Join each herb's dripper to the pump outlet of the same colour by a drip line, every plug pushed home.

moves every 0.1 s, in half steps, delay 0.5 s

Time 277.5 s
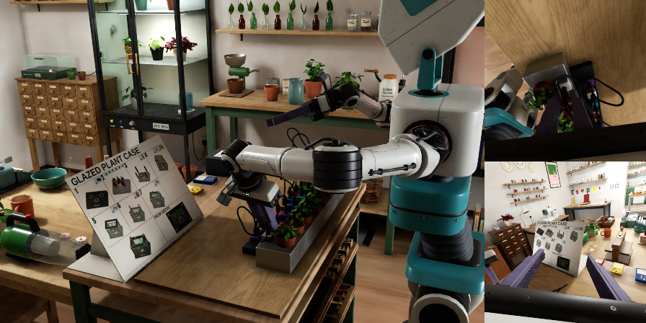C519 R523601633406525476484532593090e635615698 L519650551528588538420500560021e545578467

L482444475
L476432469500500500540
L469424465500500500540
L463424462498502499540
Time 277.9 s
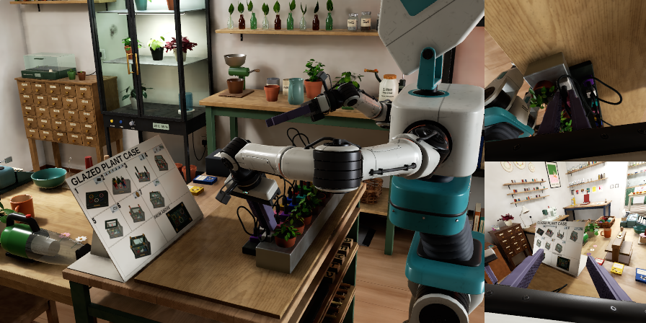C519 R523601633406525476484532593090e635615698 L518647550528588538420500560016e546577467

L456426463498502499540
L450430462500500500540
L445434462500500500534
L444440464
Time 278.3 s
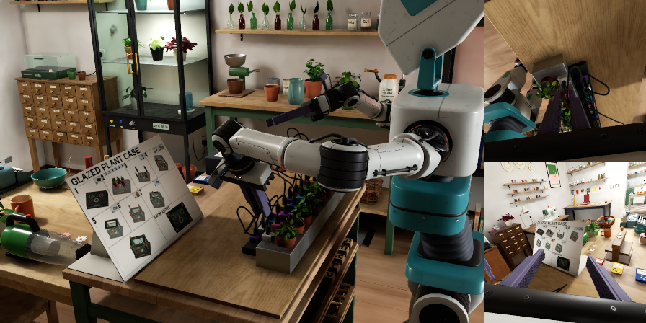C519 R523601633406525476484532593090e635615698 L512632543528588539420499560016e548575465

L451450469
L461462475
L473474483
L483484489
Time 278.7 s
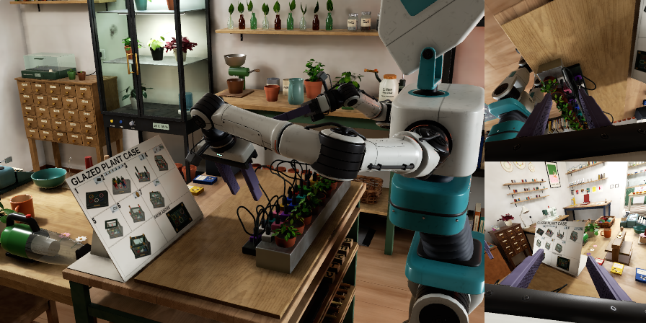C519 R523601633406525476484532593090e635615698 L501616535529588539420500560056e545570470

hold
L498500499
hold
hold
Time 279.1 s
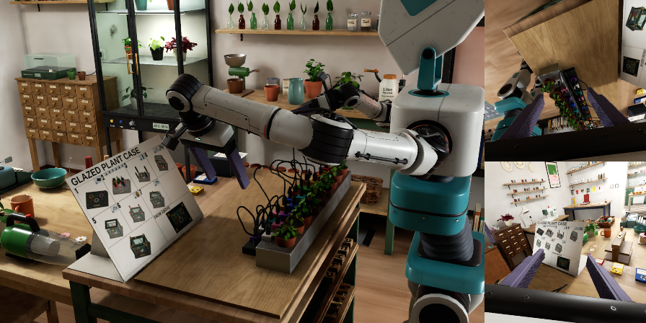C519 R523601633406525476484532593090e635615698 L492607529529588538420500560090e541566477

hold
hold
hold
hold
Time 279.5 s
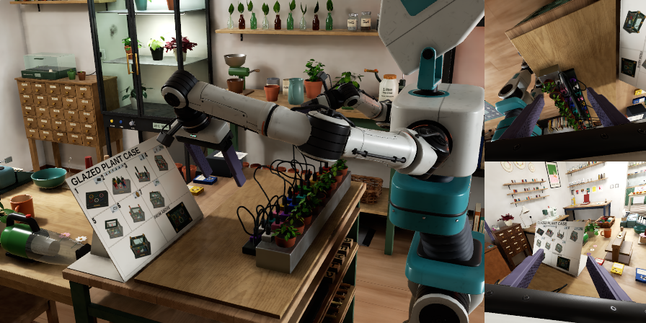C519 R523601633406525476484532593090e635615698 L491606529529588538420500560090e541566478

hold
hold
hold
hold
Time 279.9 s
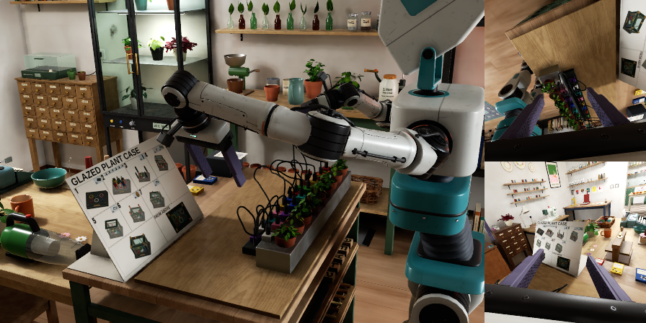C519 R523601633406525476484532593090e635615698 L491606529529588538420500560090e541566478

hold
hold
hold
hold
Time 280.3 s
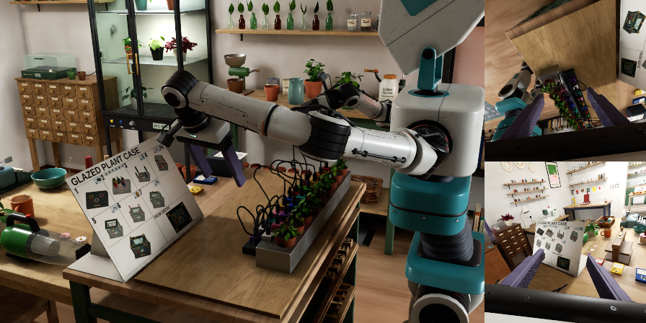C519 R523601633406525476484532593090e635615698 L491606529529588538420500560090e541566478

done
